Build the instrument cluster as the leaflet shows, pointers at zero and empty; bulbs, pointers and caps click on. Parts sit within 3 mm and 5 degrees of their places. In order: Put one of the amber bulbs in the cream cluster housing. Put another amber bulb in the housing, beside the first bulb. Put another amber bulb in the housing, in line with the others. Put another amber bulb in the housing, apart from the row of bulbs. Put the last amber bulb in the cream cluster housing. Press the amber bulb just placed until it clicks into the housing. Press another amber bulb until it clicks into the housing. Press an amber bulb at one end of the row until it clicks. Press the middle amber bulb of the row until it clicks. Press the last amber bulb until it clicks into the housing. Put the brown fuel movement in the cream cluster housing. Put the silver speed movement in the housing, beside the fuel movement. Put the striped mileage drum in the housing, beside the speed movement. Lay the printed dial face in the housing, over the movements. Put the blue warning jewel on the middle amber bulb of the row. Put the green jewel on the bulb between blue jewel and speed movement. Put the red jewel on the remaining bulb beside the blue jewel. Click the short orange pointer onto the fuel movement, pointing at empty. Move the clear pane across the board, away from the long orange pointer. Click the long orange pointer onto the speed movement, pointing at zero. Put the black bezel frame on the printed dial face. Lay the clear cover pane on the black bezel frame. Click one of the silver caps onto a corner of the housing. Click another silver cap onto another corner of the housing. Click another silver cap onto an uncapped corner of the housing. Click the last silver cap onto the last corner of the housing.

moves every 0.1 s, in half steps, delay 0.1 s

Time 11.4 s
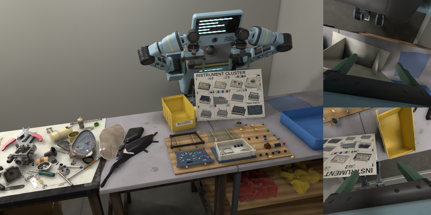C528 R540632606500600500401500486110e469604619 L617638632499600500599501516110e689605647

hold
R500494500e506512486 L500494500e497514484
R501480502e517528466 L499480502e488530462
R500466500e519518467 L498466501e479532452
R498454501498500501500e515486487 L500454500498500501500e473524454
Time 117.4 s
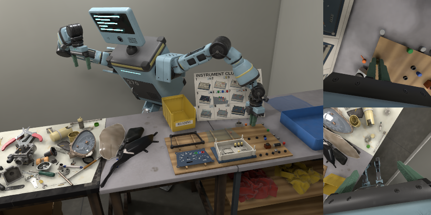C528 R372612601500600500419500559110e330592655 L618696550497600499528499404009e570585565

L470480490500544500497
L465492488502552501497
L460498487501556502497
L459500488500558500497
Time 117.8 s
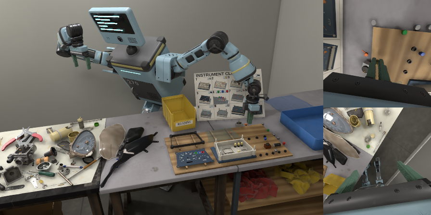C528 R372612601500600500419500559110e330592655 L610691548497600500491500400009e566577568

L459500488500560500500
L460500487500560500497
L460500485501558502500
L462502486501552502497
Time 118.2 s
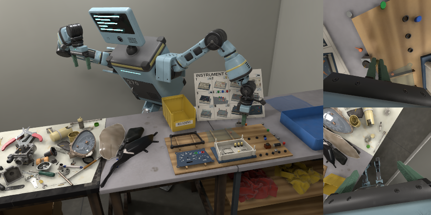C528 R372612601500600500419500559110e330592655 L603691545498600501453500412009e565575569

L468504491501546502497
L477514492501534502497
L486530494500520500497
L491536499500510500497
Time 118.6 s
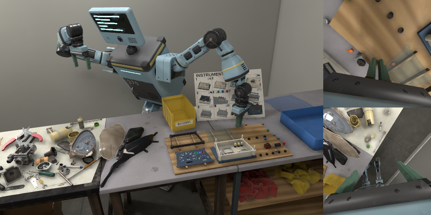C528 R372612601500600500419500559110e330592655 L596692543498600503425500433009e564574569

L498530499500504500497
L500518500
L501508502500500500497
L501502502500500500497
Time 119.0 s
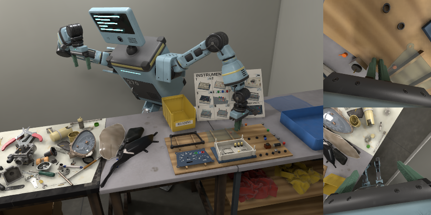C528 R372612601500600500419500559110e330592655 L595699543498600503422500437009e566578567

L500500500
L500500500500498500497
L500500500500500500497
L500500500500500500510
hold
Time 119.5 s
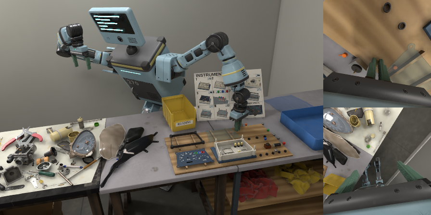C528 R372612601500600500419500559110e330592655 L595699543498600503422500437009e566578567

hold
hold
L500494500
L500482500
L500472500501494502500
